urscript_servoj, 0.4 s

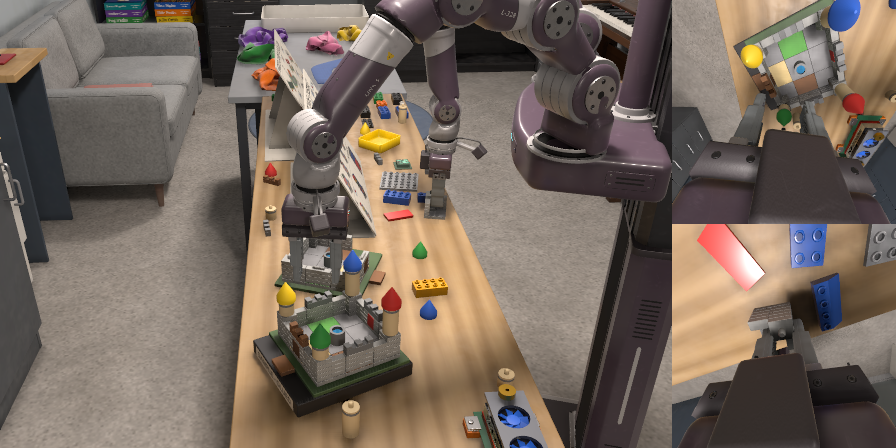R joints -14 37 48 104 -2 -9 11, 304 -126 37, 0 1 -100, 9 -100 -1, 25. L joints 39 39 22 78 1 41 -120, 418 481 192, 0 -1 -100, -99 -16 0, 48. Torso joints 805. Base. Camera 154 1337 770, 23 -84 -48, -97 -26 0
servoj([-0.2425, 0.6463, 0.8416, 1.8109, -0.0399, -0.1646, 0.1907]) # right
rq_move(187) # right
servoj([0.6886, 0.6827, 0.3869, 1.3534, 0.0095, 0.7174, -2.1014]) # left
rq_move(125) # left
set_torso([0.805])
set_base([0.000, 0.000, 0.0000])

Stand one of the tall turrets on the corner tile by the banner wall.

servoj([-0.2421, 0.6466, 0.8412, 1.8103, -0.0381, -0.1635, 0.1883]) # right
rq_move(255) # right
servoj([0.9040, 0.7725, 0.3503, 1.2530, -0.0052, 0.7624, -2.2501]) # left
set_base([0.000, 0.000, 0.0001])
